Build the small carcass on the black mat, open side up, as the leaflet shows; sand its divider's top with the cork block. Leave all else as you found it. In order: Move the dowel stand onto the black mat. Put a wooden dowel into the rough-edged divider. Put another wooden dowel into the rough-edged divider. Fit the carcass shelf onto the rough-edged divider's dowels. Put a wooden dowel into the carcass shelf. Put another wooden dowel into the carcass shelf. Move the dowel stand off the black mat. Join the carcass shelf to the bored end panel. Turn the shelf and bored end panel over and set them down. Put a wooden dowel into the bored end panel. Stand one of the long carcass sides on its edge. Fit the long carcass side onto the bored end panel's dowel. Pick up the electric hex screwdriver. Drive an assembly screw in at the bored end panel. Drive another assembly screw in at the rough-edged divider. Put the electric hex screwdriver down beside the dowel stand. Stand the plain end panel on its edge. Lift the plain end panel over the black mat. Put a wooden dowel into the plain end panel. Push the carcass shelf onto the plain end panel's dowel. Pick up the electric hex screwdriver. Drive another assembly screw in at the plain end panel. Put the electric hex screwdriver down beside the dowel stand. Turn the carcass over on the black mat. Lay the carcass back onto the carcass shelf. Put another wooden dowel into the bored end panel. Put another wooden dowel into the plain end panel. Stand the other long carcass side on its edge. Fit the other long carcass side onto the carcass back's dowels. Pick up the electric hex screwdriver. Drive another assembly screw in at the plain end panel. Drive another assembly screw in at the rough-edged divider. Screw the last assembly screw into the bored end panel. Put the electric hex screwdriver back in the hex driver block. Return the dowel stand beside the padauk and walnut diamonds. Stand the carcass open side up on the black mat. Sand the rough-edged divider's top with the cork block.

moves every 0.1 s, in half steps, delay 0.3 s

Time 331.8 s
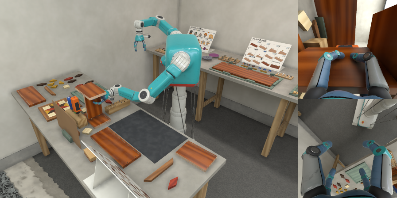C531 R473652728500600500440500420096t500445623i555500623m500555623r445500623e519606784 L395698577424501435545428447022t500518621i519500622m500482621r483500621e492685568

L504502501i460501458m501538463r538501464
L502506501i460501458m501538463r538501464
L502510499i460501458m501538463r538501464
L502510499i460501458m501539463r538501464
L504516499i460501458m501539463r538501463
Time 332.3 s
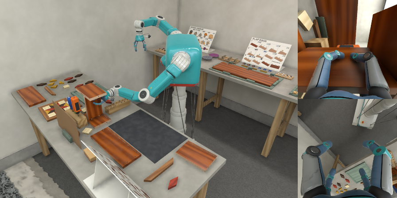C531 R474652728500600500440500420096t500445623i555500623m500555623r445500623e519606784 L395700577424501435545428447022t500518621i519500622m500482621r483500621e492685568

L502520499i460501458m501539463r538501463
L502524499t500470476i461500463m500538464
L504526499
hold
hold
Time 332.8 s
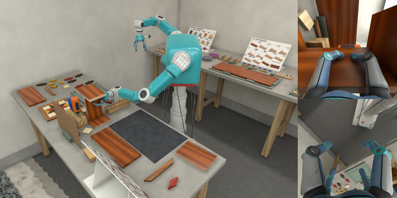C531 R474652728499600500440500420096t500445623i555500623m500555623r445500623e519606784 L394700577424500435546428447022t500518621i519500621m500482621r483500622e491685569

hold
L504530499
L504538499
L504542499
L504546499
L506550500
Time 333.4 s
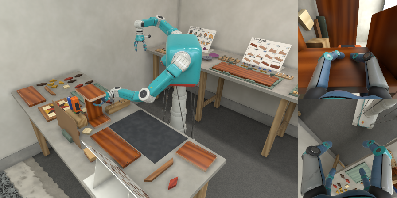C531 R474652728499600500440499420096t500445623i555500623m500555623r445500623e519606784 L394701577424499435546429448022t500517621i519500621m500482621r483500622e491685570

L506552500
hold
hold
hold
L508550500
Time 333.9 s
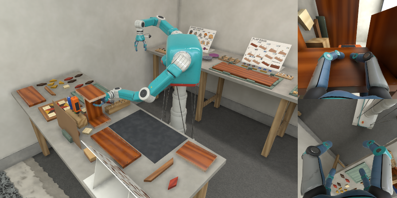C531 R475652728499600500440499420096t500445623i555500623m500555623r445500623e519606784 L394702577424497435547429448021t500517621i519500621m500482621r482500622e491685571

L510550503
L512550503
L514550504
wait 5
L512540503
L510530503
L508514502e502504494
